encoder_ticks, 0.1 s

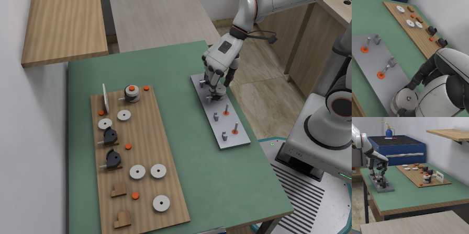R joints 97 -1 125 25 69 -125, 144 -405 70, 0 0 -100, 96 -27 0, 27, tips 21 34 176, 21 101 178, 9 64 89, -14 61 79, -31 59 72. Torso joints 384. Base. Camera 889 -112 827, -53 -36 -77, -55 84 -1
3155,2035,3473,2335,2834,622,27,21,34,176,21,101,178,9,64,89,-14,61,79,-31,59,72,384,0,0,2048

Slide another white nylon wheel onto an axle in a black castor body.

3143,2017,3460,2318,2852,650,31,21,30,176,21,104,178,9,64,90,-14,61,80,-31,59,73,384,0,0,2048
